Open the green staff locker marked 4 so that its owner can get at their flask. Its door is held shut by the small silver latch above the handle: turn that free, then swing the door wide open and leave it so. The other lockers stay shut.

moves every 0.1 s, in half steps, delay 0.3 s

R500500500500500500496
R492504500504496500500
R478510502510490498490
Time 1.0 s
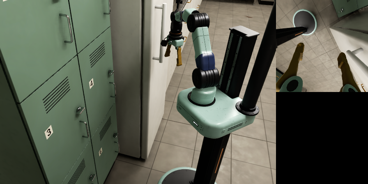C536 R545654534500600500454500589100e559585485

R464516504518482496500
R454520506524478498493
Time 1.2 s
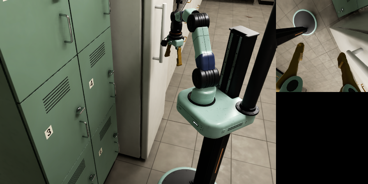C536 R545655534500600501454500589100e559585485

R448520506526476502500
R446520506528474504494
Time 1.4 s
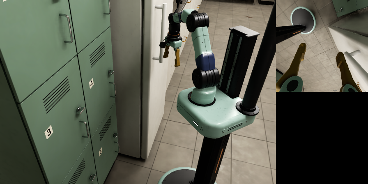C536 R542656534501600505450496586090e558585485

R446522506528474506500
R446522504526476510493
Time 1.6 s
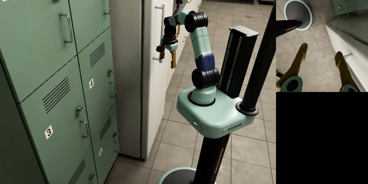C536 R537658535501599515442489581083e556584482

R446520504526476514500
R446520504526476518494
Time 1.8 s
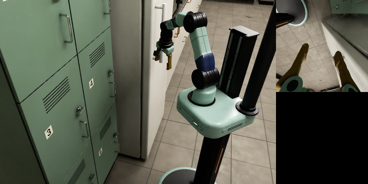C536 R531661535498597525435480573077e554583480

R444520504524476520500
R444520502522478524494
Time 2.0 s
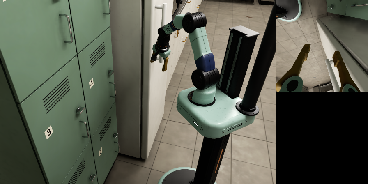C536 R525663536492594534429471565070e553583479

R446518502520480526500
R446518500518482528494
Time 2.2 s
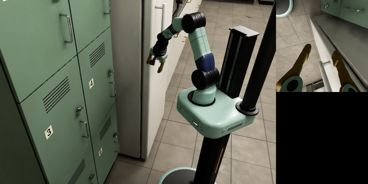C536 R519665536483589542426460555064e552583478

R446518498514484532500
R448518498512484534495
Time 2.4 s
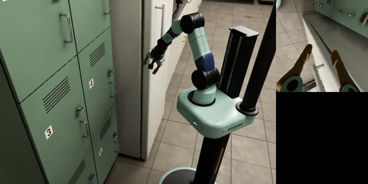C536 R513668537472584547426450545058e551583478

R450516498510486534500
R452512498510488536494
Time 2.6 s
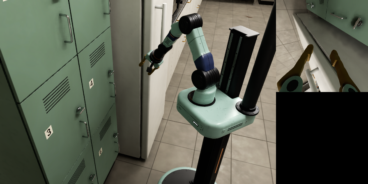C536 R507669537460577550429440537052e550585480

R456512498508488536500
R458512500506488536495
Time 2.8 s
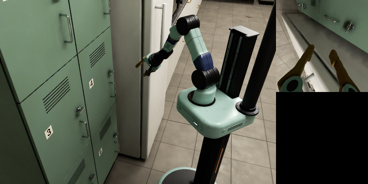C536 R502671537448569550435430530047e548587483

R458510502506488536500
R460508500506488536500
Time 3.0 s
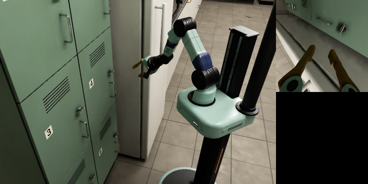C536 R496673537438560550444421525041e546591487

R460508500506488536500
R460508500506488536500
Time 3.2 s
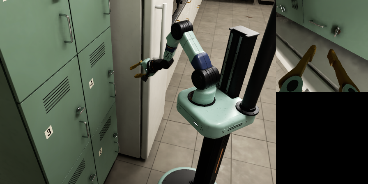C536 R492674537428550548454414521036e544595491

R460506500508488536500
R460506500510486534500
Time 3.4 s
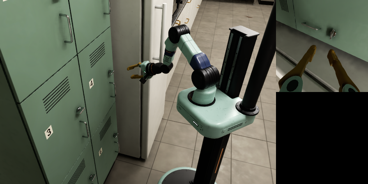C536 R487675536420539546465408517036e543601495

R462506500512484530500
R466504500512484526500
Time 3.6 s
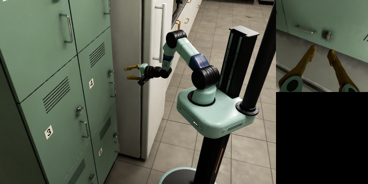C536 R482675536414527543476404513036e541609499

R474502500510488518500
R482500500508492512500
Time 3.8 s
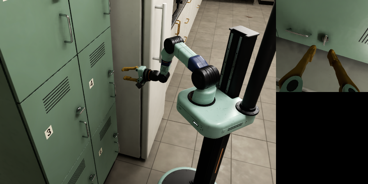C536 R478676536409514538488401508036e539617501

R490500500506496506500
hold
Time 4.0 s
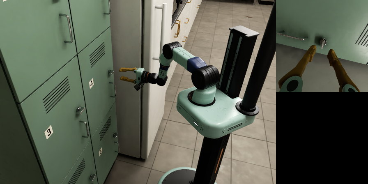C536 R474676536406505533496400504036e538624502

hold
R496500502500500500492
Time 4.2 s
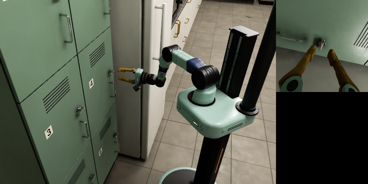C536 R472676536405500531500400501036e538628502

R478500508
R458500512500500500484
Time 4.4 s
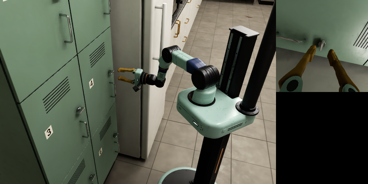C536 R472676536405500531500400500036e538629502

R450502514
R454502514
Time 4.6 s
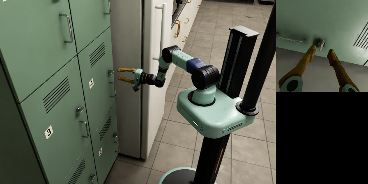C536 R471676536405500531500400500036e538629502

R472500508
hold
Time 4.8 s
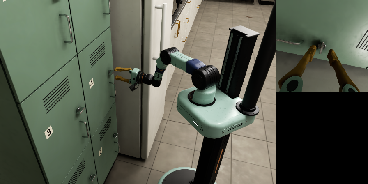C536 R466676538405499531500400500035e536631501

R500500502
R500500502500500500480
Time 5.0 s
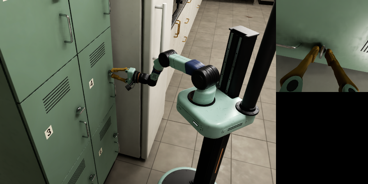C536 R461676539405500530500400500020e534633500

hold
R500500500
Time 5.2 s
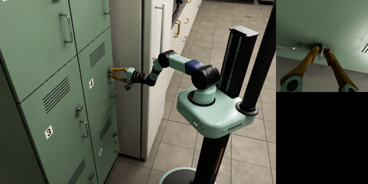C536 R461676539405500531500400500020e534633500

hold
hold
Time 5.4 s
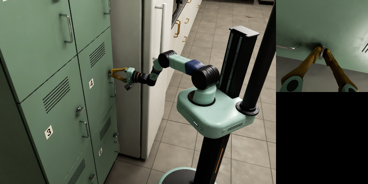C536 R461676539405500531500400500009e534634500

hold
R500500500466500510500
R500500500432500520500
R500500500412500528500
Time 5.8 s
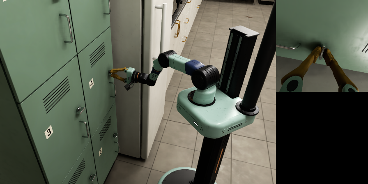C536 R461676539405500531500400500008e534634500

R500500500402500530500
R500500500396500532500
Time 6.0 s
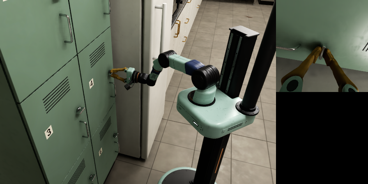C536 R461676539405500531503401510008e534634500

R500500500398500532500
R500500500406500530500
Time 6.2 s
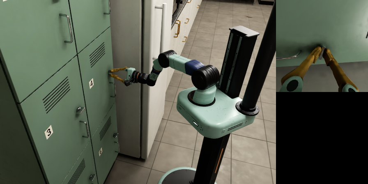C536 R461676539405500531513410541008e534634500

R500500500418500526500
R500500500440500518500
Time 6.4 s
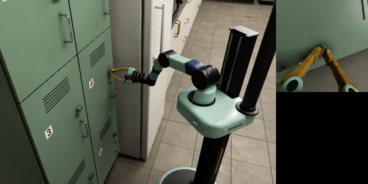C536 R461676539405500531523434571008e534633500

R500500500460500512500
R500500500480500506500
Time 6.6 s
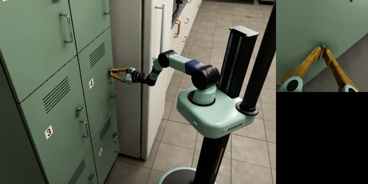C536 R461676539405500531529466590008e534633500

hold
hold
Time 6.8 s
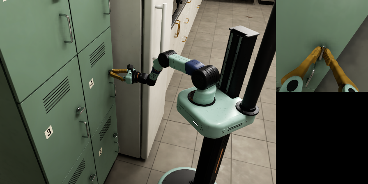C536 R461676540405500531531491595008e534633500

R500500500500500500522
hold
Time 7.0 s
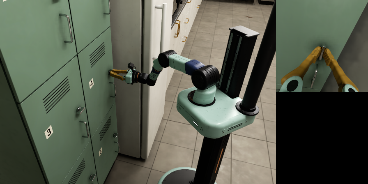C536 R461676540405500531531500595008e534633500

hold
hold
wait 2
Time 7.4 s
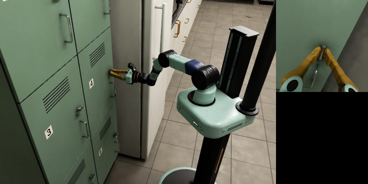C536 R461676540405500531531500595008e534633500

R500504498500500498500
R504526498496500490500
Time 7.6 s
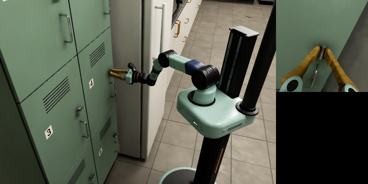C536 R461676540405500531531500595025e534633500

R510552498494500482500
R508572498492500474500
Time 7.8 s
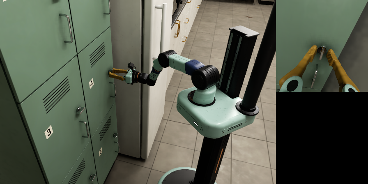C536 R461676540405500531531500595030e534633500

R502582498490500468490
R494588500490500466500
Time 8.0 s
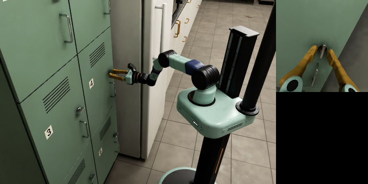C536 R461679539405504531531500595030e534633500

R490586502490500466477
R492574502490500470500
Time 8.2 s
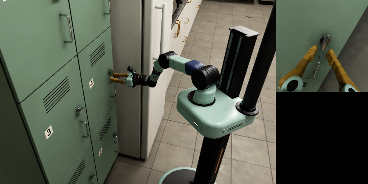C536 R462686539406513530531500595030e534635500

R498556502492502476500
R502530502
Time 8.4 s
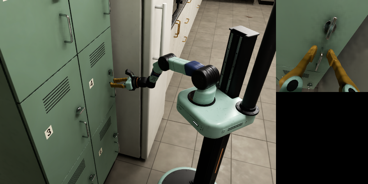C536 R462696539408525530531500595030e534639499

R500510500
R500502500500500498500
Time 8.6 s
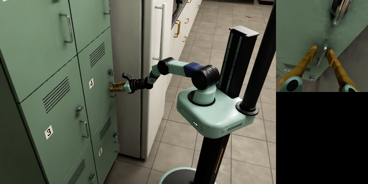C536 R461704539411537528530500595024e533643498

hold
R500498500
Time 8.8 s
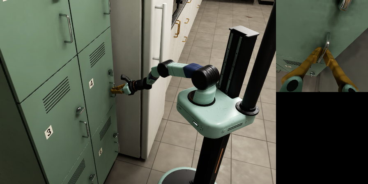C536 R461708540414542528531500595005e533645497

hold
hold
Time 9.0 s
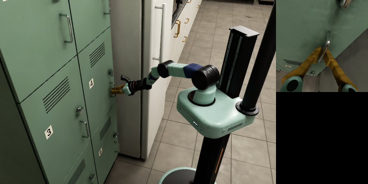C536 R461708540414542528531500595005e533645497

hold
R506500496500506500500
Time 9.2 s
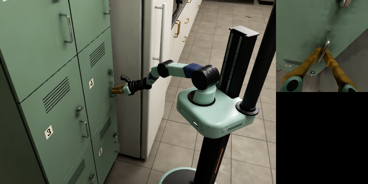C536 R461708540414542528531500595005e533645497

R518500492500514500500
R532500486500524500500
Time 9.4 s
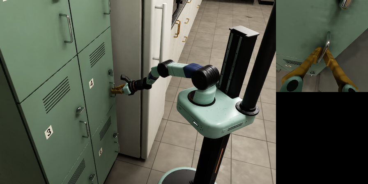C536 R461708540414542528531500595005e533645497

R546500480500532500500
R552500474500536500500
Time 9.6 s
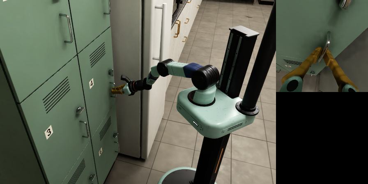C536 R462708539415542531534500594005e533644497

R554502470500538500500
R554502466500538500500
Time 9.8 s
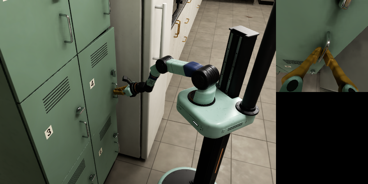C536 R466708537418542539544500590005e531639497

R556502462500538500500
R556502456500536500500
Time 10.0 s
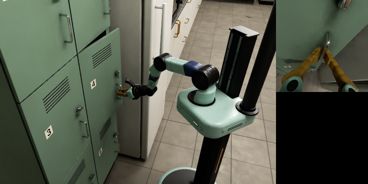C536 R472708534425542550556500583005e528635495

R556502448500536500500
R556502438498538500500
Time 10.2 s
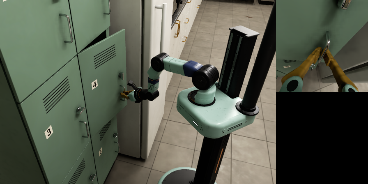C536 R478708530433542561567500574005e525633491

R556500430500538500500
R554500420500536500500
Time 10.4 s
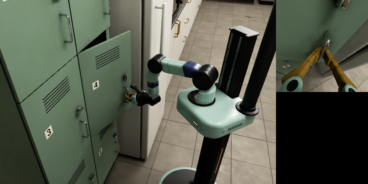C536 R484708525442542569576500565005e521632486

R550500412500532502500
R542500408500530502500
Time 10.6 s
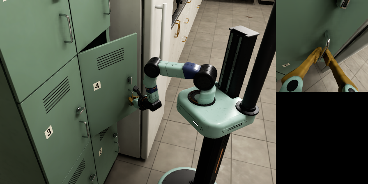C536 R490708518452543577585500553005e516632477

R534502406500526500500
R524502402498522500500
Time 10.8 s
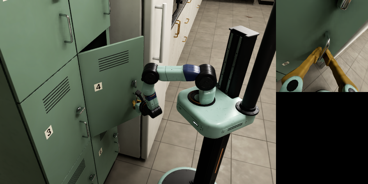C536 R496708509463542583591499541005e513632465

R516502400498520502500
R508502398498516502500
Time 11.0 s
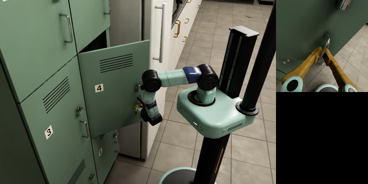C536 R501708499471542586595500532005e512632451

R498504396498512500500
R488504398498510500500
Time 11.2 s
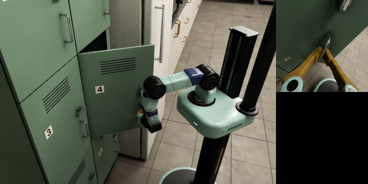C536 R503707488478542588597500524005e515632439

R480504398498508500500
R470504402
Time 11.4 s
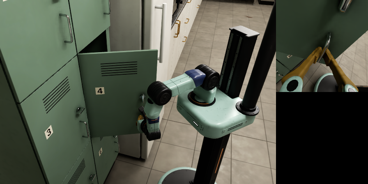C536 R504707477483541589598500519005e518632430

R466504408
R468504428
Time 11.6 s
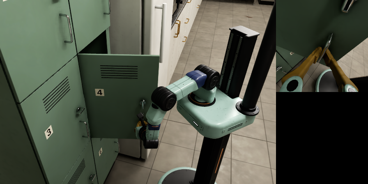C536 R503708466486541590599500515005e522634424

R474504454498500502500
R486502476
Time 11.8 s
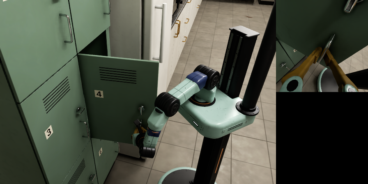C536 R500708456488542590599499514005e525638420

hold
R498500498
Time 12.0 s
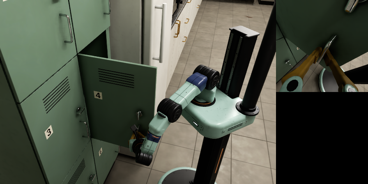C536 R497708449488542590599499514005e528644419

hold
hold
